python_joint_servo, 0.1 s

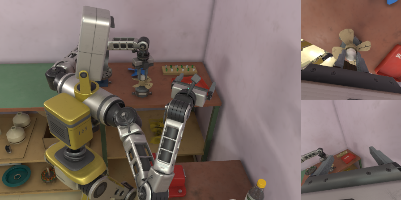R joints 117 126 -46 126 -52 65 1, 226 -397 448, 96 26 -7, 26 -97 -1, 110. L joints 97 22 -89 77 -85 95 119, 509 87 121, 0 0 -100, 89 -45 0, 31. Torso joints 365. Base. Camera -559 -780 1006, 64 48 -61, 63 -78 5
right.servo_j([2.048, 2.207, -0.804, 2.202, -0.912, 1.132, 0.015])
right.gripper.move(0.110)
left.servo_j([1.688, 0.379, -1.548, 1.349, -1.477, 1.659, 2.078])
left.gripper.move(0.031)
torso.move(0.365)
base.move(0.000, 0.000, 0.000)

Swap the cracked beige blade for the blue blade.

right.servo_j([2.050, 2.208, -0.805, 2.203, -0.912, 1.132, 0.014])
left.servo_j([1.697, 0.380, -1.555, 1.350, -1.468, 1.656, 2.531])
left.gripper.move(0.021)
